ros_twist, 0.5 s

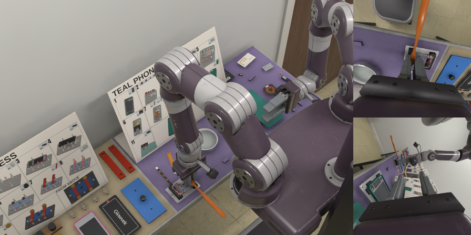R 272 -93 134, 0 100 -1, 1 1 100, 40. L 293 216 39, 2 0 -100, 0 100 0, 12. Base. Camera -296 679 1401, 48 -35 -81, -63 -77 -4

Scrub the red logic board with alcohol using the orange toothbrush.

right_twist: {linear: {x: 0.001, y: 0.000, z: 0.000}, angular: {x: 0.00, y: 0.00, z: 0.00}}
right_gripper: {position: 0.040}
left_twist: {linear: {x: -0.007, y: 0.009, z: 0.000}, angular: {x: 0.00, y: 0.00, z: 0.00}}
left_gripper: {position: 0.000}
cmd_vel: {linear: {x: 0.000, y: 0.000}, angular: {z: 0.000}}
